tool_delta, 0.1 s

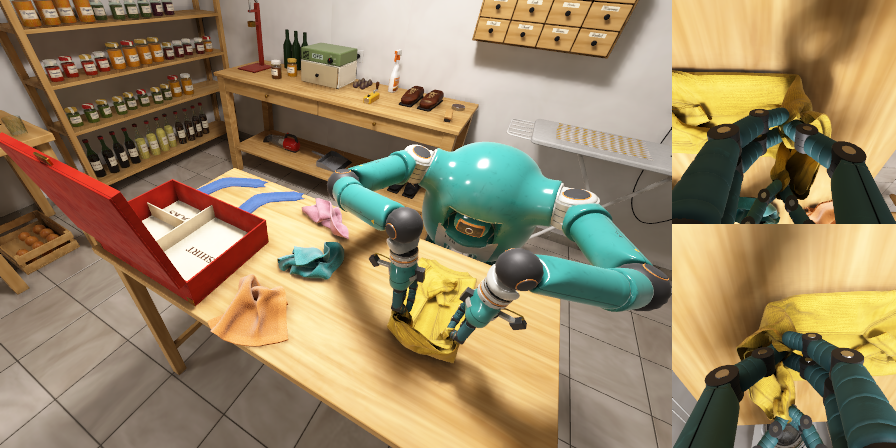R 191 619 461, 16 98 -9, 52 0 85, 0, tips 0 -6 146, 12 6 146, -12 5 147. L 299 617 396, -15 98 10, -52 1 -86, 0, tips 0 7 145, 12 -3 145, -12 -6 147. Base. Camera 714, 3 63 78, 100 -5 0

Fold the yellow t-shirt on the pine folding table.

R500504500500500500500t500528483i500480490m500477487 L500496499500500500500t500474484i500518490m500523487 B500500500
